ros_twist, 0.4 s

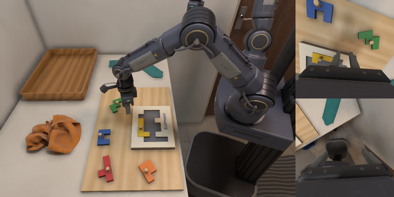R 396 -205 295, 0 0 -100, 0 -100 0, 110. L 544 295 77, 0 0 -100, 57 -82 0, 28. Base. Camera 236 825 735, 26 -67 -70, -93 -37 0

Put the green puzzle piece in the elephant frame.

right_twist: {linear: {x: 0.001, y: -0.001, z: -0.001}, angular: {x: 0.00, y: 0.00, z: 0.00}}
right_gripper: {position: 0.110}
left_twist: {linear: {x: 0.167, y: -0.101, z: -0.024}, angular: {x: -0.01, y: 0.00, z: 0.19}}
left_gripper: {position: 0.028}
cmd_vel: {linear: {x: 0.000, y: 0.000}, angular: {z: 0.000}}
